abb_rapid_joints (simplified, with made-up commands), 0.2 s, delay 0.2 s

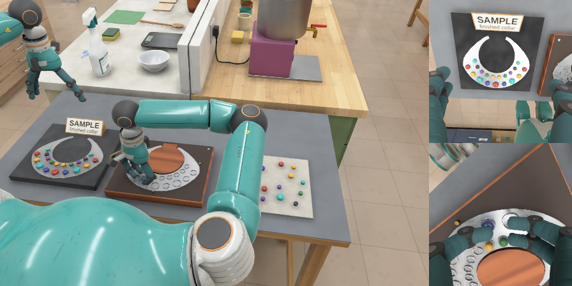R joints 119 35 -72 110 96 -92 44, 385 42 44, 0 0 -100, 55 84 0, 16, tips 0 -17 129, 12 16 131, -12 16 130. L joints 141 84 -88 92 -66 105 -50, 500 305 231, 0 0 -100, 0 -100 0, 126, tips 0 75 145, 12 -74 147, -12 -74 147. Torso joints 372. Base. Camera -207 -265 757, 73 11 -67, 15 -99 0
T_ROB_R: MoveAbsJ [119.2,35.2,-71.7,109.6,96.2,-91.9,43.7], v10, fine, tool0;
T_ROB_R: g_MoveTo 16.4;
T_ROB_R: Set_thumb [0.0,-17.5,129.4];
T_ROB_R: Set_index [11.5,16.1,130.5];
T_ROB_R: Set_middle [-11.5,15.9,130.4];
T_ROB_L: MoveAbsJ [141.4,83.8,-87.5,91.9,-65.6,105.3,-49.6], v10, fine, tool0;
T_ROB_L: g_MoveTo 126.1;
T_ROB_L: Set_thumb [0.0,75.1,145.4];
T_ROB_L: Set_index [11.5,-74.0,146.6];
T_ROB_L: Set_middle [-11.5,-74.0,146.6];
Set_torso [371.9];
Set_base [0.0,0.0,0.0];

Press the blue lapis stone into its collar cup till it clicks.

T_ROB_R: MoveAbsJ [117.7,34.9,-72.8,109.8,94.3,-90.9,43.7], v30, fine, tool0;
T_ROB_R: g_MoveTo 17.0;
T_ROB_R: Set_thumb [0.0,-18.1,130.4];
T_ROB_R: Set_index [11.5,16.2,130.4];
T_ROB_R: Set_middle [-11.5,15.4,130.3];
T_ROB_L: MoveAbsJ [141.3,83.7,-87.6,91.6,-65.7,105.3,-49.8], v10, fine, tool0;
Set_base [-0.1,-0.1,0.0];
